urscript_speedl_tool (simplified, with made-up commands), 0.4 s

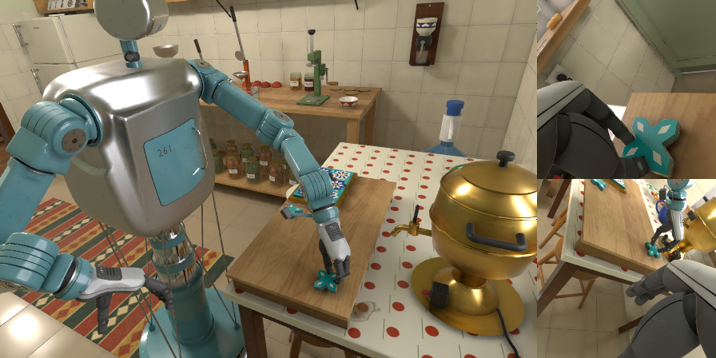R -289 498 411, 0 100 0, 88 0 48, 96, tips 15 -12 123, 21 106 124, 4 106 125. L 114 600 578, 0 100 0, -41 0 91, 7, tips 15 -32 124, 15 -64 125, 6 -44 71. Base. Camera 694, -4 48 87, 100 8 0

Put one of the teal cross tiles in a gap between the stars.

right: speedl(in_tool([0.000, 0.000, 0.000, 0.00, 0.00, 0.00]), a=5)
right: rq_move(0)
right: set_thumb([0.000, 0.000, 0.000])
right: set_index([0.000, 0.000, 0.000])
right: set_middle([0.000, 0.000, 0.000])
left: speedl(in_tool([-0.074, 0.119, -0.061, 0.01, -0.03, -0.20]), a=5)
left: rq_move(255)
left: set_thumb([0.000, 0.000, 0.000])
left: set_index([0.000, 0.000, 0.000])
left: set_middle([0.000, 0.000, -0.009])
set_base([0.000, 0.000, 0.000])
